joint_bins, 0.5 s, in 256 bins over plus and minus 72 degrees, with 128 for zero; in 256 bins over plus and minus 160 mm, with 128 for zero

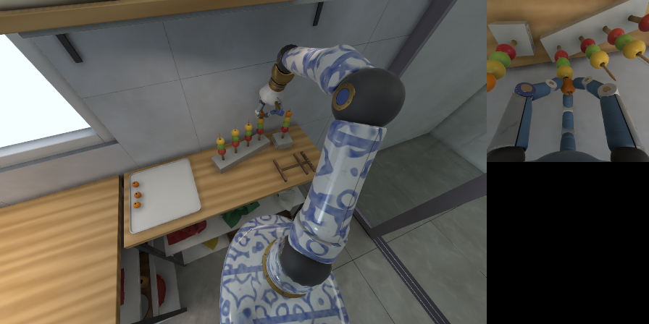R joints 29 30 34 85 -5 57 -69, 609 3 207, 22 21 -95, 31 91 27, 20, tips 0 -18 146, 15 9 147, -16 9 146. Torso joints 484. Base. Camera 12 144 698, 58 -6 -81, -10 -99 0

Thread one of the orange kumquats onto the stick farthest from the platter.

128 128 128 129 128 127 128 9 128 126 129 131 130 129 125 130 129 128 128 128 128
